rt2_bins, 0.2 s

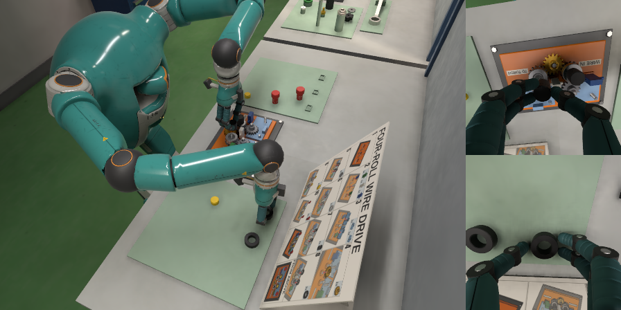R 624 -230 17, 1 1 -100, -10 99 1, 41, tips 0 -30 145, 12 29 147, -12 29 146. L 437 -22 106, 0 1 -100, 18 98 1, 17, tips 0 18 145, 12 -14 146, -12 -17 146. Base. Camera 768 -661 786, -31 57 -76, 91 41 -6

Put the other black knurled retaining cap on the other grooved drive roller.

0 128 128 128 128 128 128 172 128 128 128 128 128 128 128 128 128 126 121 122 128 129 131 251 128 130 129 128 127 129 128 128 128 128 128 128
